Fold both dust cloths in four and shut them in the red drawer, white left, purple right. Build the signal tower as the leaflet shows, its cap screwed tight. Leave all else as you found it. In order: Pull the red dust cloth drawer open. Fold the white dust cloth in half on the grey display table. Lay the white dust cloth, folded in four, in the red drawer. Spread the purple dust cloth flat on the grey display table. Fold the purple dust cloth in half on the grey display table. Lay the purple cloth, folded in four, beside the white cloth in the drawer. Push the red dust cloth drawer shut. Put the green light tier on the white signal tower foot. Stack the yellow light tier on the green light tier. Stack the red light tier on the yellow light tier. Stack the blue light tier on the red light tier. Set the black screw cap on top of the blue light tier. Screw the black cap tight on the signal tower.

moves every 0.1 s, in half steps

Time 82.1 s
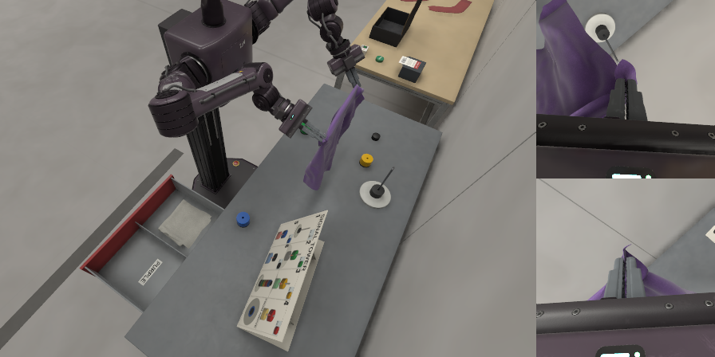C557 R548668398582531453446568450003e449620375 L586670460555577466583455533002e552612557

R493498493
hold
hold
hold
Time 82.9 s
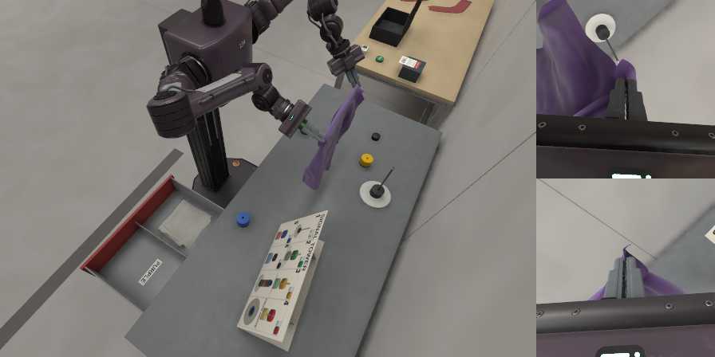C557 R548668397582531453446568450003e448620374 L585670460555577466583455532002e552612557

hold
hold
hold
hold
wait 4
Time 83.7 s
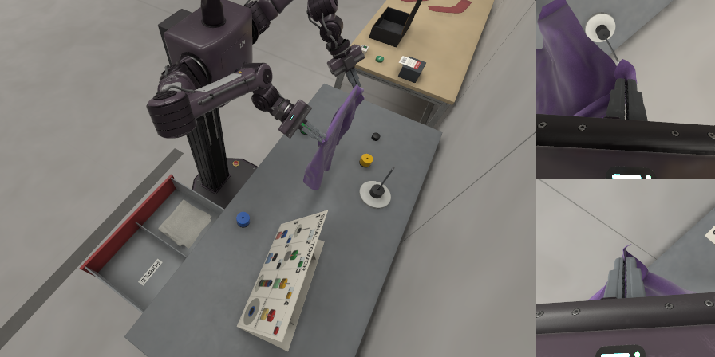C557 R548668397582531453446568450003e448620374 L585670460555577466583455532002e552612557

R512512488498500502500 L517504495
R532524477496498501500 L535508481
R552538463496498501500e498530486 L556514464
R568548454494496501500e505526491 L572518452
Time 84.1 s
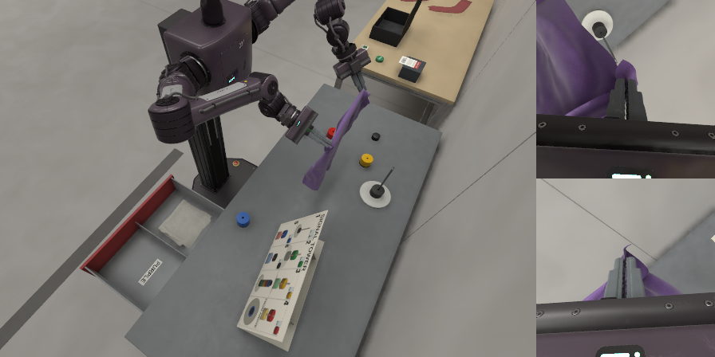C557 R556673393583531454446566448003e448624373 L592672455555577466583455533002e554613552

R575552449491494503500e519518497 L579520447500500498500
R572552450491494503500e528516500 L579520447
R572550452492494501500e535530497 L579518449
R569554456492492501500e539544496 L574520453
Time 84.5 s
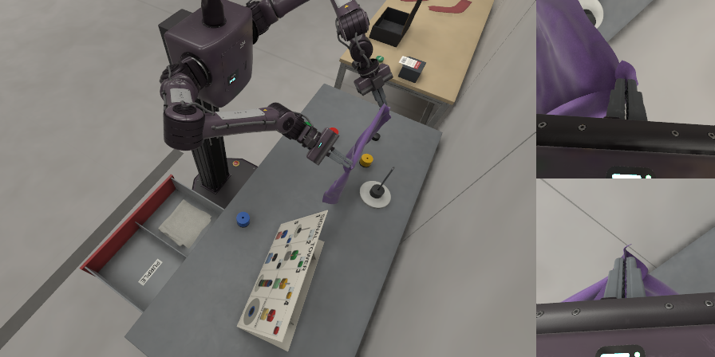C557 R573684383585530456448562442003e454629372 L610677443554577467583455532002e557616539

R556564464490488502500e533552495 L556532462500500498500
R536574475485484504500e522564491 L534552477502500500500
R499580496481478505500e498566486 L498568502502500502500
R467584515477474505500e480562483 L464578525501500504500
